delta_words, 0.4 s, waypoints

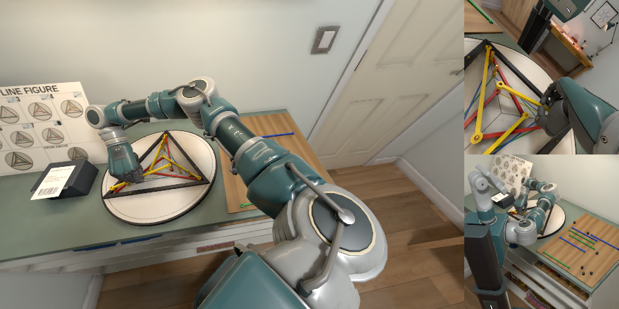R -315 477 275, 6 100 -8, 39 -10 -92, 0, tips 17 37 106, 19 53 108, 7 44 65, -10 41 59, -20 38 54. Base. Head -45 51. Camera 519, 0 78 63, 100 0 0

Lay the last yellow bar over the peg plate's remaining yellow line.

R down 10 away 1 tipaway 0t502517489i503484488m500500500r500499500l501499501 B500500500 E501500
